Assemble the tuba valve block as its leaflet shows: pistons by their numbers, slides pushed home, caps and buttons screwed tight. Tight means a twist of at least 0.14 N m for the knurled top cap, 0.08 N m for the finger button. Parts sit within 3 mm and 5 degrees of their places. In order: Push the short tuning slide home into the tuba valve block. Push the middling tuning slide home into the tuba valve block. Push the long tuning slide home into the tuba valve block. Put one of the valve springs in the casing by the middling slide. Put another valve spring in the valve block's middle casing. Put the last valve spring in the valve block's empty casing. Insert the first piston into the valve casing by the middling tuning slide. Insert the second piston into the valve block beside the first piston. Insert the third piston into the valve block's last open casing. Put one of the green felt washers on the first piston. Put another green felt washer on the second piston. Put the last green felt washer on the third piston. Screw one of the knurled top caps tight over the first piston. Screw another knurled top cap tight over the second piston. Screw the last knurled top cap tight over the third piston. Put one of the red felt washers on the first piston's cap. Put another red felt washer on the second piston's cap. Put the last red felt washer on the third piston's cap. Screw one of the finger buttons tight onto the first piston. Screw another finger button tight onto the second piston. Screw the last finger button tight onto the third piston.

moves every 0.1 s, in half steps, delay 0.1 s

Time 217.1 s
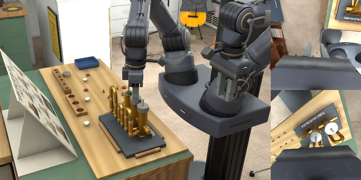C529 R501646494500600500489500401038e508565569 L565618453500600500456500590029e633560491

R501500502500612500500
R501500502498612501500
R501500502498610501500
R501500502500610500500
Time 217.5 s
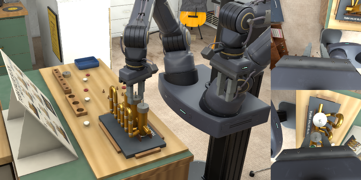C529 R501646494500600500421500439038e513563567 L565618453500600500456500590029e633560491

R501500502500614500500e536490488
R501500502498612501500
R501500502500612500500
R501500502500614500500
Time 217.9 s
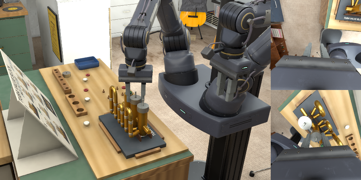C529 R501647494500600500401500516038e520561565 L565618453500600500456500590029e633560491

R501500502500612500500
R501500502500612500500
R501500502500612500500
R501500502500614500500
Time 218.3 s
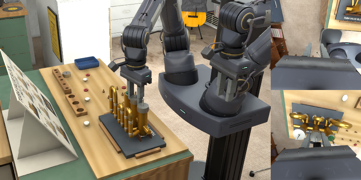C529 R501647494500600500444500583038e527560563 L565618453500600500456500590029e633560491

R501500502500612500500
R501500502500612500500
R501500502500612500500e542506481
R501500502500612500500
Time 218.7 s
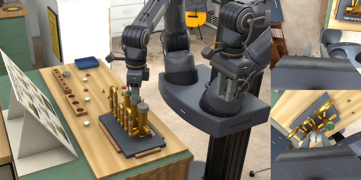C529 R501647494500600500521500598038e533560560 L565618453500600500456500590029e633560491

R501500502500604500500
R501500502500594500500
R501500502500558500500
hold
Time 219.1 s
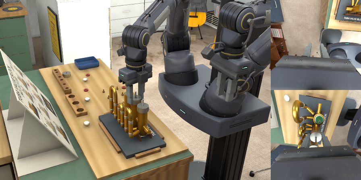C529 R501647494500600500580500560038e541562556 L565618453500600500456500590029e633560491

R501500502500504500500
hold
hold
R501500502500498500510
R501500502500498500508
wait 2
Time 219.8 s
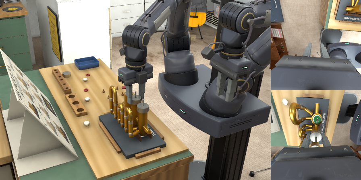C529 R501647494500600500582500557038e542562556 L565618453500600500456500590029e633560491

hold
hold
R502498504500492500500
R502498504500456500500
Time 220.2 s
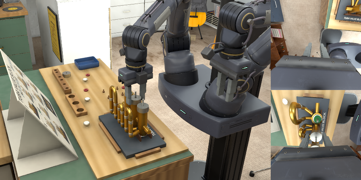C529 R501647494500600500582500557046e542562556 L565618452500600500456500590029e633560491

R502498504500418500500
R500498504500398500500
R500498504500392500500
R501498502500390500500
